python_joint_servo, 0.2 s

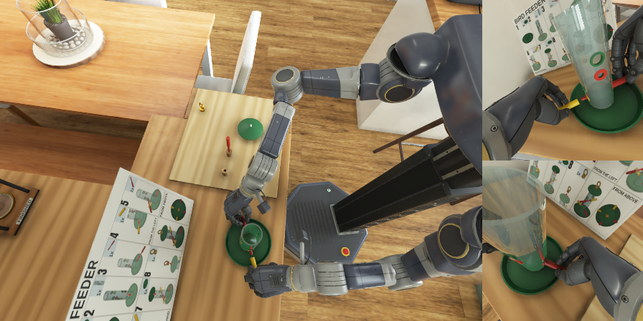R joints 18 67 -88 81 55 -59 67, 518 63 38, -25 33 -91, 97 15 -21, 7, tips 15 36 124, 21 57 126, 4 59 126, -12 51 122, -28 54 109. L joints 79 11 -76 114 13 -66 13, 493 213 42, 23 -17 -96, -97 -13 -20, 7, tips 15 -35 125, 21 -57 126, 4 -58 125, -12 -53 121, -28 -55 109. Torso joints 573. Base. Camera 560 207 829, -7 -42 -91, -99 10 3
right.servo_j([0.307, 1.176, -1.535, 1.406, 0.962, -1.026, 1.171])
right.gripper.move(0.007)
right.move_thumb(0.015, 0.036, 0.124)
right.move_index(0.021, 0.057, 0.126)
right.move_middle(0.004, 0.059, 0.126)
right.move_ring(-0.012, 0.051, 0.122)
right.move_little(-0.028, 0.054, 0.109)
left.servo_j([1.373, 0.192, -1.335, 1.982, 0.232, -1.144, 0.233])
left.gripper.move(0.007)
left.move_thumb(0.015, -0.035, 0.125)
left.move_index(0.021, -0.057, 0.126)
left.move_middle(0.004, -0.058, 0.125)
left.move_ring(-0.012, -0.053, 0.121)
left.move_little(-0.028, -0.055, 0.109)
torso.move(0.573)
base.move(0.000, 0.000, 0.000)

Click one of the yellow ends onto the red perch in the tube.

right.gripper.move(0.000)
right.move_thumb(0.016, 0.043, 0.122)
right.move_index(0.021, 0.052, 0.125)
right.move_middle(0.004, 0.056, 0.124)
right.move_little(-0.028, 0.053, 0.109)
left.gripper.move(0.000)
left.move_thumb(0.016, -0.043, 0.122)
left.move_index(0.021, -0.053, 0.124)
left.move_middle(0.005, -0.056, 0.124)
